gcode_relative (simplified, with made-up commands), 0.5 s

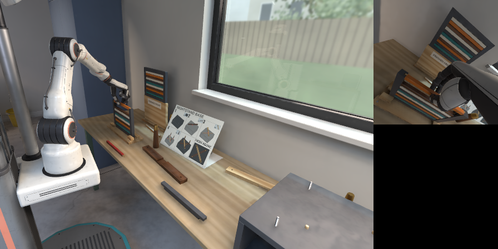R 478 540 1008, 5 1 -100, 99 14 5, 7, tips 21 53 176, 33 81 177, 8 82 177, -14 61 79, -31 60 72. Base. Camera 71 -948 1461, 52 77 -38, 84 -54 5

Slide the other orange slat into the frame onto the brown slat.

G91 G1 X0.4 Y1.5 Z-30.4 A0.0 B0.0 C0.0 S0.0
